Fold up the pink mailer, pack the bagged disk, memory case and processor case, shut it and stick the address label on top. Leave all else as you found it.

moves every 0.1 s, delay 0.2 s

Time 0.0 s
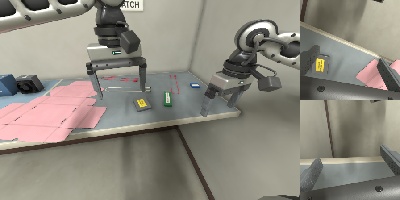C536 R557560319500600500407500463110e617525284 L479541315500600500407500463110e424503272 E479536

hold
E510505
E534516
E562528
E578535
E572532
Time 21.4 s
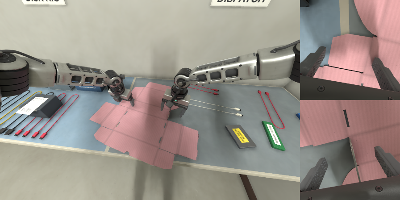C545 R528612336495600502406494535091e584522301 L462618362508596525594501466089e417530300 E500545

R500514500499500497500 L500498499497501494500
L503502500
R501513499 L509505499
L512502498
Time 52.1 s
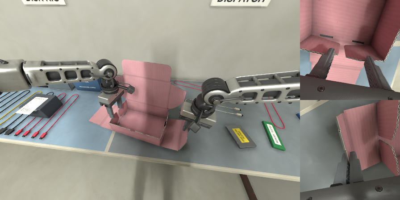C545 R537600308490599503406490531003e609524285 L458602330496600492468491406058e404531293 E500545

R467471513497500489500
R465479514497500491500
R468487513498500493500
R476494510499499496500
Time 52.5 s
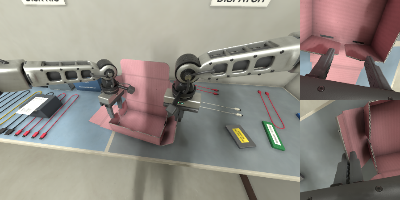C545 R525587312508600497405509531003e591514296 L458602330496600492468491406058e404531293 E500545

R486498506500499498500
R493500504
R497501503501500500528
hold
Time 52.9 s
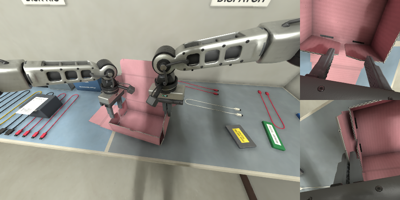C545 R517585315515599494406516531003e577513302 L458602330496600492468491406058e404531293 E500545

R499501502
hold
R501499502
R505490500501500504500
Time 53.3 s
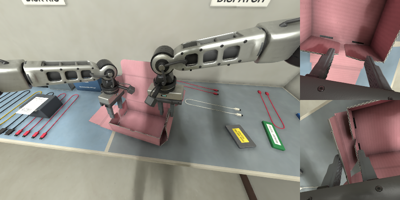C545 R516585315515599495406516531031e576513302 L458602330496600492468491406058e404531293 E500545

R512482498502500508500
R526483493503500510503
R540490488504500510500
R549499485503500510500e564506458
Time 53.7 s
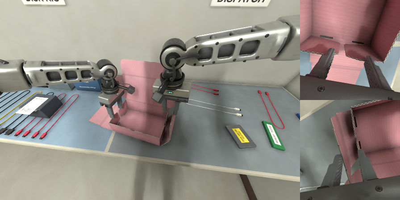C545 R520579314507600498405508531031e582511300 L458602330496600492468491406057e404531293 E500545

R552508484503500509505
R548520485502500509500
R542529486502500509510
R529537492503500509500
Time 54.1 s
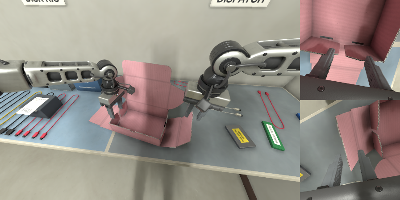C545 R540580307493600503405492531036e608514283 L458602330497600492467491406058e404531293 E500545

R514542497503500510508
R494542504503500511500
R478536510504500512508
R467525513505500514500e493510516
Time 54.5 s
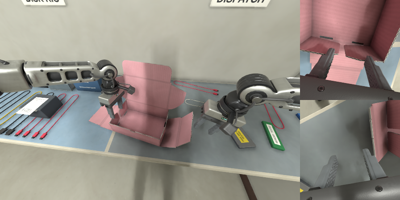C545 R549598304475597508408474530049e623527265 L458602330497600492467491406058e404531293 E500545

R462513515505500515508e492508515
R458502516506500516500e490507517
R460496516505501515508
R461493515505500515500
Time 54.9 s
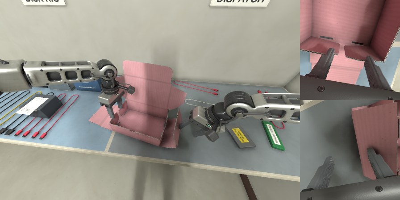C545 R535604309455588515416453527064e620531271 L458602330497600492467491406058e404531293 E500545

R463494515504500513504
R467496513
R472500511499500498490
R479504509499501488500
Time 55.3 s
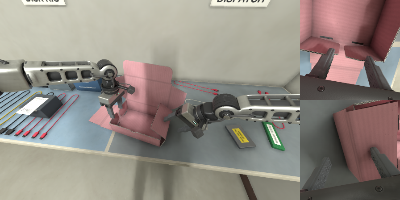C545 R521601313441578520426438524076e616534275 L458602330496600492467491406058e404531293 E500545

R486508507501502480480
R493512505503504473500e459488538
R499514502505505470490
R503515501507506469500
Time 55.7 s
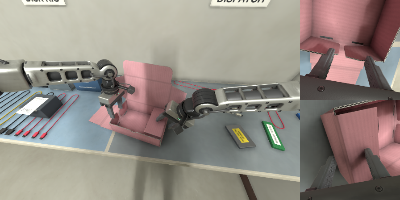C545 R513603316458588522415453525056e605534288 L458602330496600492468491406058e404531293 E500545

R505515500509505471489
R506515500510504475500
R507515499510504479490
R505513500509503487500
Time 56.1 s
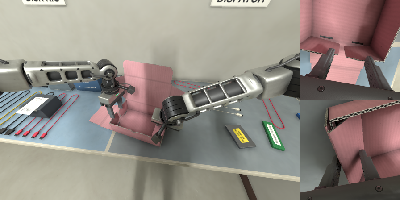C545 R514608316499594535405488529035e584530302 L458602330497600492467491406058e404531293 E500545

R505512500508501493487
R505511500504500497500
R504509500500500499492
R503507500498500499484
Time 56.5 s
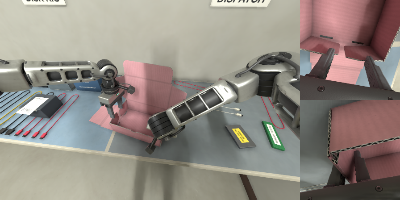C545 R515612316515586549405499531016e570533306 L458602330496600492468491406058e404531293 E500545

R502506501
hold
hold
hold
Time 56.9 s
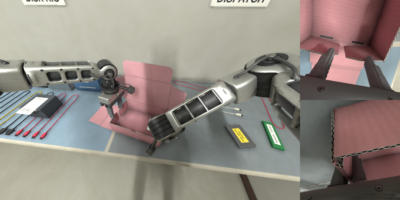C545 R516612315516586549405500531009e570533306 L458602330496600492468491406058e404531293 E500545

R501511501499500500504
R501516501
R501520501
R500522501497500501500
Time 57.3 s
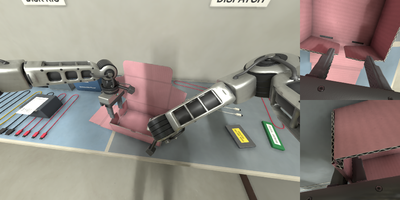C545 R516613316516585550405500531010e569534306 L458602331496600492468491406058e404531294 E500545

R500521501
R500521501498500501510
R501521502500500501506
R502520503
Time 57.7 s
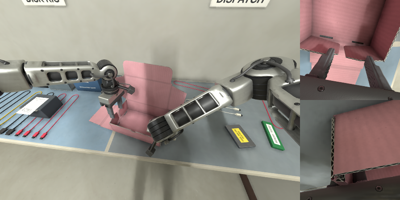C545 R515616315516587547405500532019e569536306 L458602331496600492468491406058e404531294 E500545

hold
R503519504502500497500
R504518504
hold
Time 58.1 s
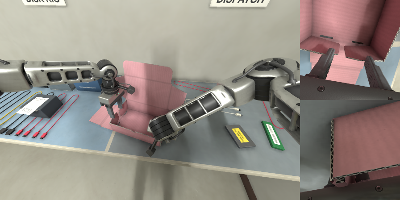C545 R515617315513588545405498531016e570536306 L458602331496600492468491406058e404531294 E500545

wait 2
R503514504503500497500 L499509500
R502509503502500498500 L499502500
R501504503502500499500 L499492500
R500500503502500500484 L500481501
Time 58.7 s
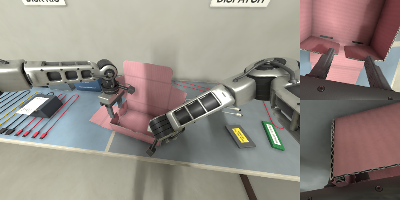C545 R515617314513589544405499531016e571536305 L458602330496600492467491406059e404531293 E500545

R500499503 L501476501
L500480500500502500500
R502500505501498499500 L496488501500511498500
R504501510501495500500 L493495503501521496496
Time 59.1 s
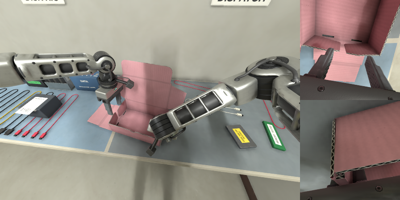C545 R515616314512589544405498531010e571535305 L458594330496600491467490406060e403528292 E500545

R506501517501492500500 L490499504501529495500
R508501522500489500500 L489500505502534494500e489500492
R509501525500488500500 L489499506503536494500e488500491
R509501527501487501500 L489499505503536495496e490500492
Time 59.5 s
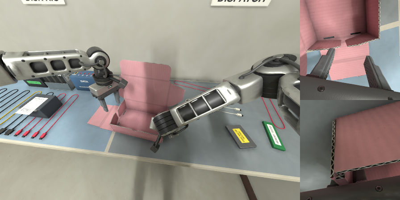C545 R517616320508589545402499520009e575533304 L454591331501600494433496426056e399527289 E500545

R508501527501486501500 L489499505503536495500
R508501527501487501500 L487499505504536495500
R505501522501489500500 L485500505505536496500
R504501517501492500500 L481504503505533497500
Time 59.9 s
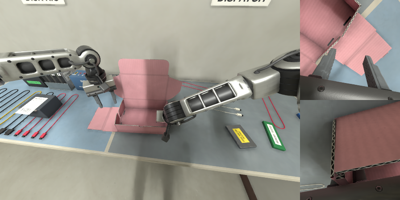C545 R520616330500589546400499502009e581529302 L450590333505600497407504464052e396527286 E500545

R502501511500495500500 L470513498503518498500
R502501507500497501500 L460524493501502499497
R500503503 L461535491500494499500
R500505501 L470540493500493500500
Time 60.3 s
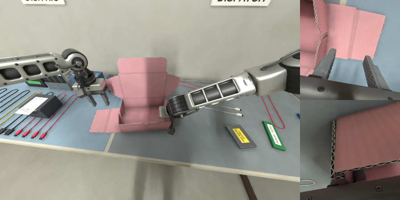C545 R522616337495589545400499491009e583528301 L439594333509600500400509499052e389529280 E500545

Re498501501 L483538496
L493530499
R500505500 L499517501
hold
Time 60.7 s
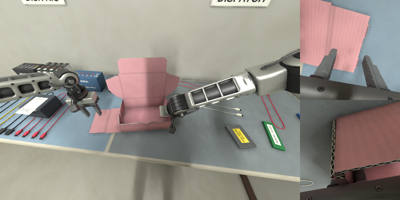C545 R522617337494589545400499491009e583527301 L428611330509600501401509492049e384536273 E500545

hold
L500500500
hold
hold
hold
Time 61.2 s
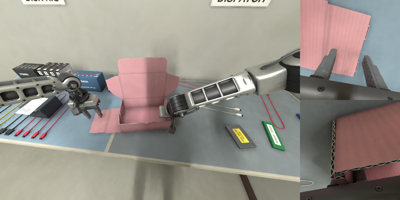C545 R522617337494589545400499491009e583527301 L428612330509600501401509492049e384536273 E500545

L501500500
hold
hold
hold
R500505500502500502500 L499503499501499491500
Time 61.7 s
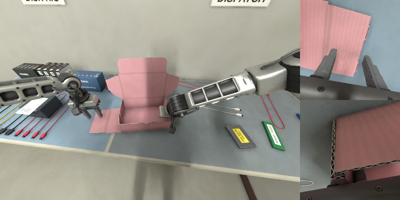C545 R522617337494589545400499491009e583527301 L429612330509600501401509492049e384536273 E500545

R500505500501500503500 L498507498501498483500
R500505500502501504500 L497510498501498483500
R500505500502501504500 L501510501502499487500
R500505500 L508506502501500493500
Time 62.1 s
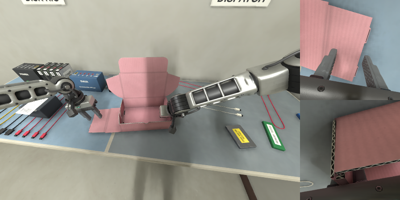C545 R522616337492589545401496491009e585527301 L428614329526597502404526490049e381539268 E500545

L512502501
R500505500502500499500 L511497501500500501500e503496506
R500505500502500498500 L508492501500500504500
R499505500502500498500 L511485502500500505500
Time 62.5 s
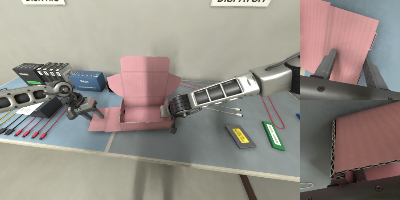C545 R522616337491589545401494491009e586527300 L431616330532595503406532490050e381540268 E500545

R499505500502500498500 L516481501499500504500
L521480501499500503500
L522482501499501502469
L513489501
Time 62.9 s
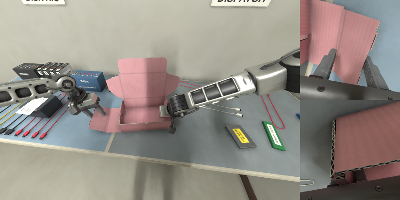C545 R522616337495589545400499491009e583527301 L435609330525597503404525490051e382537271 E500545

L502496500500500500479
L499500500500500503500
L502500501500500507487
hold
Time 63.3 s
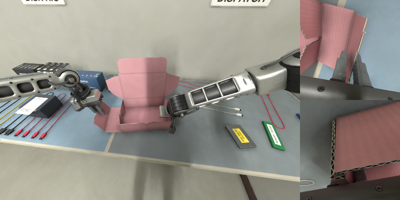C545 R522616337495589545400499491009e584527301 L438605330522597502403522490013e384535273 E500545

hold
L497501501
L497499501500500503500
L499494501499500506500
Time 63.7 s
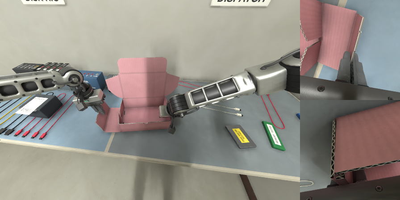C545 R521616337494589545400498491009e583527301 L440605331519598502402519491002e385534275 E500545

L503486501499499510500
L509476502499500513500
L517468502499500515500
L526466503499500514500e529479528
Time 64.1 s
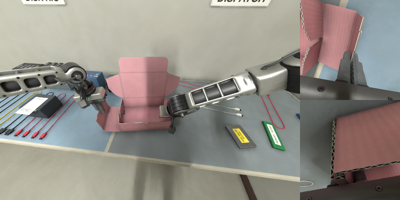C545 R521616337493589545400497491009e584527301 L442599331508600501401508490002e388531279 E500545

L533469503499500512500e536479530
L536478504499500510500e537484527
L534486503500500507500e536490523
L525493502500500504500
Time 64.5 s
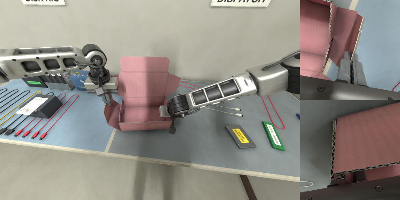C545 R521617337492589545401496491009e584527301 L453588332491600499401491490002e398525288 E500545

L514497502500500502500
L507499501
L504500501500500500528
hold
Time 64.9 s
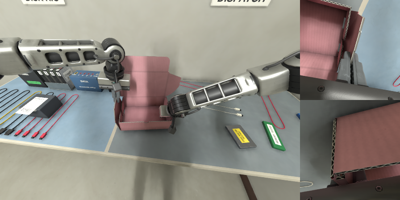C545 R521616337492589545401496491009e585527301 L462585333484599499402484490002e410522296 E500545

hold
hold
L499499500500500499500
L495490500500500496500
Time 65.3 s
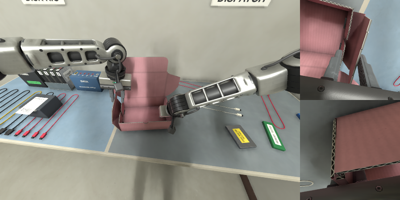C545 R522616337494589545400498491009e584527301 L462585333484599499402484490030e411522296 E500545

L488481500501500492500
L472482499501500490503
L457489497501500489500
L448499496501500489500
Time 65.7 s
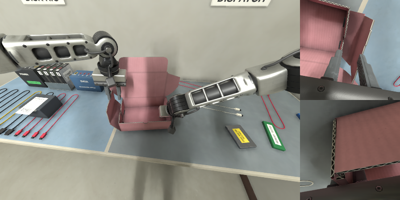C545 R521616337494589545400498491009e584527301 L456579332494600500401494490033e401521290 E500545

L446508495500500490500
L449519495500500491500
L455528496500500491507
L469537498501500490500
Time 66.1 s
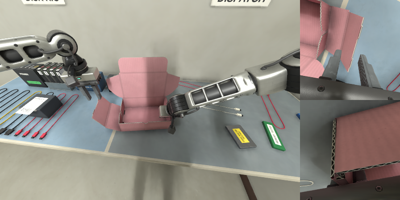C545 R521616337494589545400498491009e584527301 L434581330509600501401509490033e384526273 E500545

L486541500501500489508e490513484
L506541501501500488500
L523536503501499487508
L535524503501499485500
